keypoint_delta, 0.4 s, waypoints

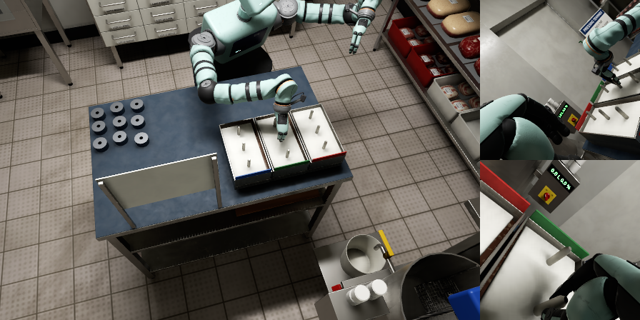R 161 1123 752, -3 100 2, -7 2 -100, 1, tips 13 29 104, 13 48 105, 5 38 53. L 439 959 1050, -13 90 -42, 29 44 85, 24, tips 12 -21 105, 18 -57 105, 4 -57 105. Base. Camera 2075, 0 87 50, 100 0 0

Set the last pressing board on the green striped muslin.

R500505501500501495501501504t502514495i502487495m500500500 L499500500499497496502502503t500499500i500500500m500501500 B500500500
